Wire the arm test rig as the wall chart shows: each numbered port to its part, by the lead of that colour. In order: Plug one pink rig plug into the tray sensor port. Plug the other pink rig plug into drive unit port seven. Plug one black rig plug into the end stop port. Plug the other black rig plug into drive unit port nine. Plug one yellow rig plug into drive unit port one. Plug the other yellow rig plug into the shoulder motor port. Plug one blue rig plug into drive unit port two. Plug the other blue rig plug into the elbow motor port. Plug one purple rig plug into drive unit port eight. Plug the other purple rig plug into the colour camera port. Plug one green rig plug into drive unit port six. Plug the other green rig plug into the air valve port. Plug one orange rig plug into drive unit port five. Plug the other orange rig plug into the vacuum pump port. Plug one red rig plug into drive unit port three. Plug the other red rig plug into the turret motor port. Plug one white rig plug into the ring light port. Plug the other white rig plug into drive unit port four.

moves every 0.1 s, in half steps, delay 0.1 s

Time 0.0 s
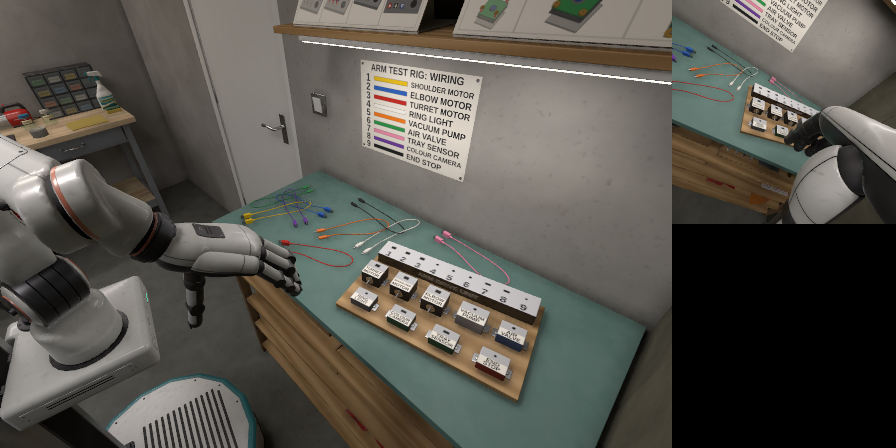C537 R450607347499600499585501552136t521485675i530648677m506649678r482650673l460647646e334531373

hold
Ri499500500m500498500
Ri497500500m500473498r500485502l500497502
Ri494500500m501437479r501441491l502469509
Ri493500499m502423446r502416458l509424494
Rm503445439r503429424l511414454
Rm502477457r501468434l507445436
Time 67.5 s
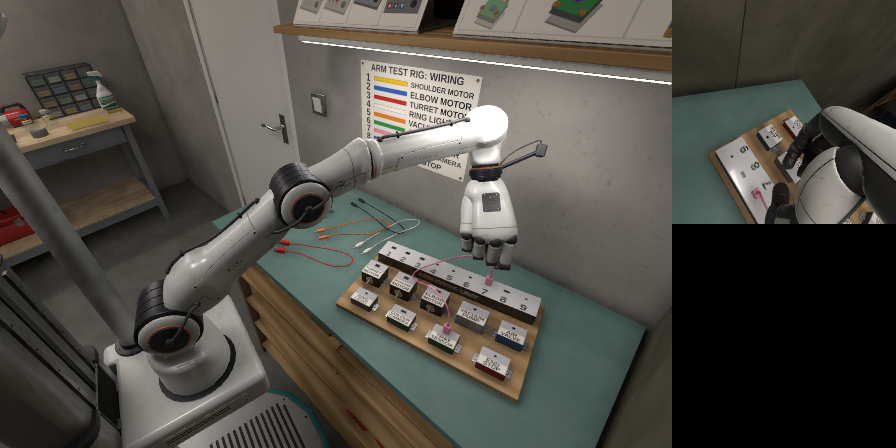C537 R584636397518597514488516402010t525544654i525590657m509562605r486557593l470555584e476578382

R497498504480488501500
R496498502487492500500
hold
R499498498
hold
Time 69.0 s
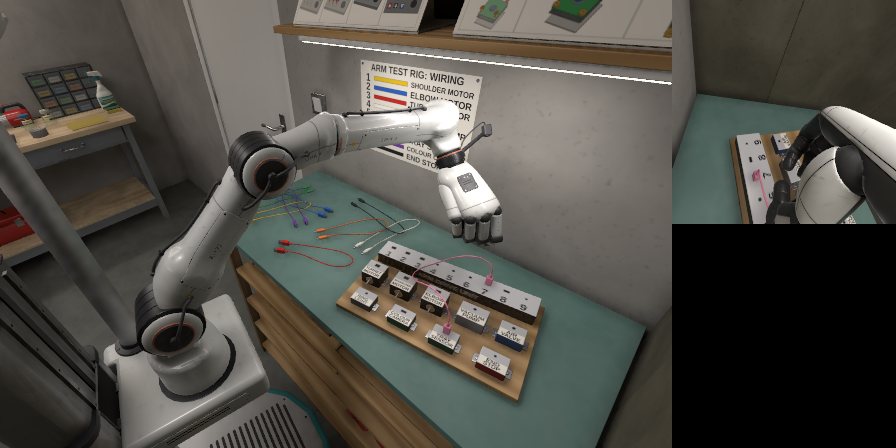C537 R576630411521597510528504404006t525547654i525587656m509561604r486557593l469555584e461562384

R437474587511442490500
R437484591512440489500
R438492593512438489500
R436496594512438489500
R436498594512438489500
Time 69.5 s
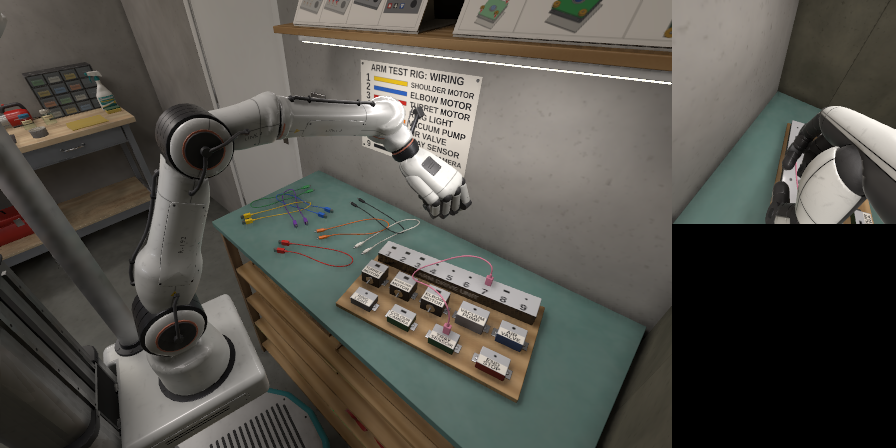C537 R559626437518594530576506435008t525546655i525588657m509562605r486557594l470555584e439546377

R436496594512438489500
R437496596512438489500
R441496591512440492500
R445498585512444492500
R454496576512450492500
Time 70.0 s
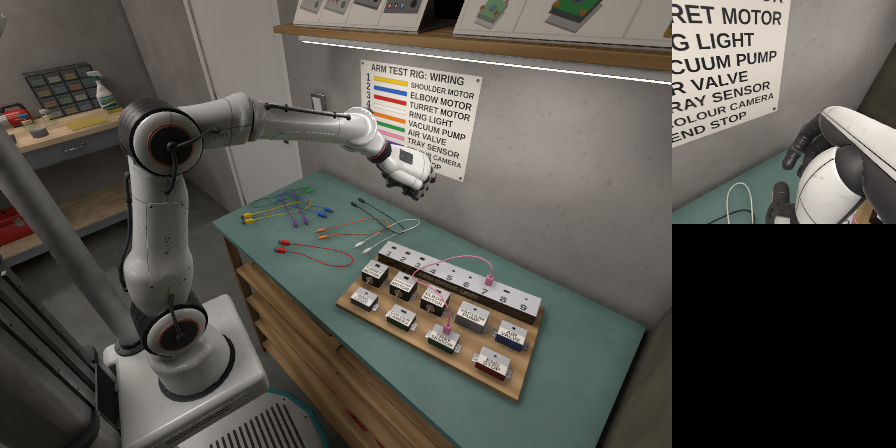C537 R541626465504590544599501488008t525546655i525588657m509562605r486557594l470555584e429542372

R460498566511456494500
R466498556509462495500
R469498552509466495500
R469500550509466495500
R472508546509468495500
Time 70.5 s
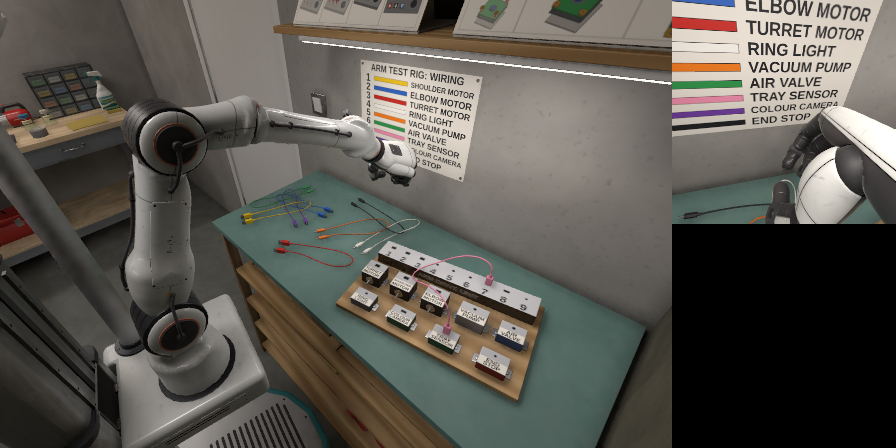C537 R530626482492587549597495525008t525546655i525588657m509562605r486557594l470555584e430542373

R476514542509470495500
R477518539509470495500
R476524540509470495500
R472546546509470495500
R470570554507470496500
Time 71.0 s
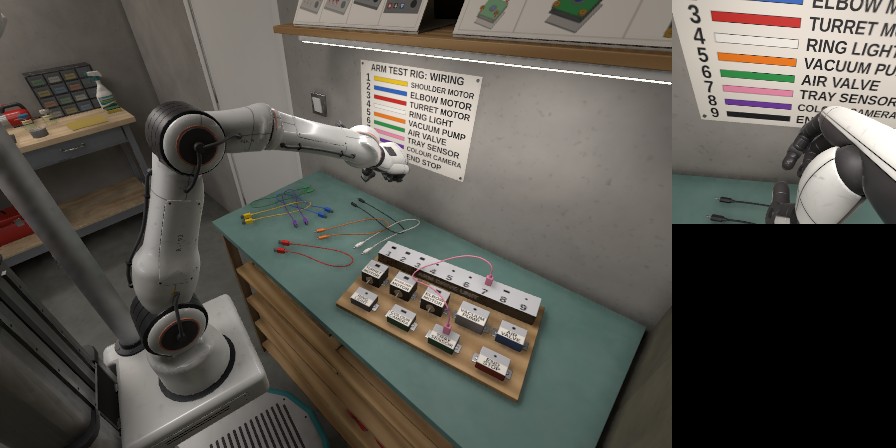C537 R523632494482585549585489551008t525546655i525588657m509562605r486557594l470555584e435545378

R467586558505480497500
R463592560505492497500
R463588555
R469580545
R480568531
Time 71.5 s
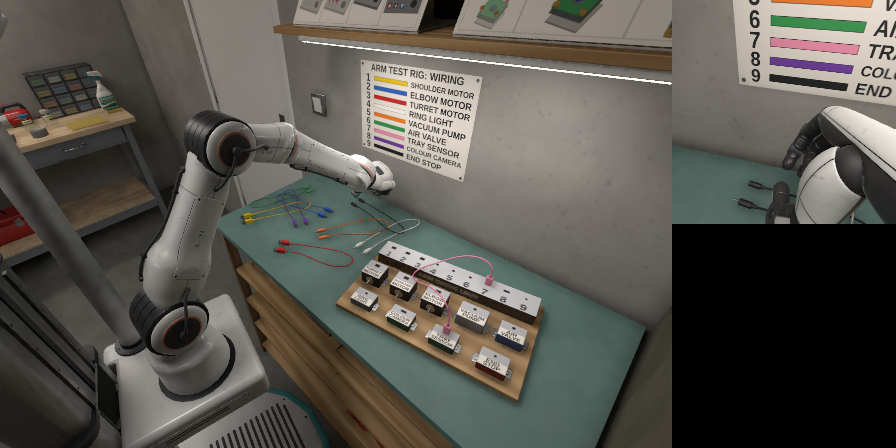C537 R513656509477584548578486561008t525546655i525588657m509562605r486557594l470555584e443553390

R489562517
R497546506
R498532501
R500516500
hold
